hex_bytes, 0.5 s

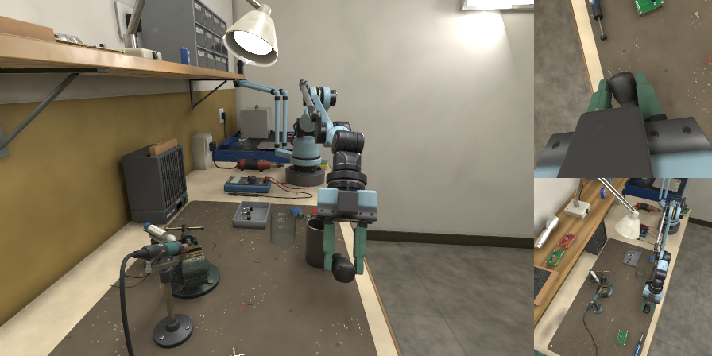R 124 280 390, -11 82 -56, -98 0 19, 37. Camera 367, 0 32 95, 100 0 0

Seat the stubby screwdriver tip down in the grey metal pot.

65FC5D55687580275CFFF
